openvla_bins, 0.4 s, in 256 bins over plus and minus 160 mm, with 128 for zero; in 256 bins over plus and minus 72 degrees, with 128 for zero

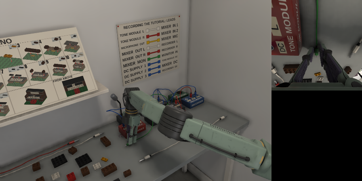R -27 254 1039, -4 96 28, 61 25 -76, 20. Base. Camera 706, -8 -90 -43

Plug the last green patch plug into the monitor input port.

128 132 130 129 128 128 14 128 128 128
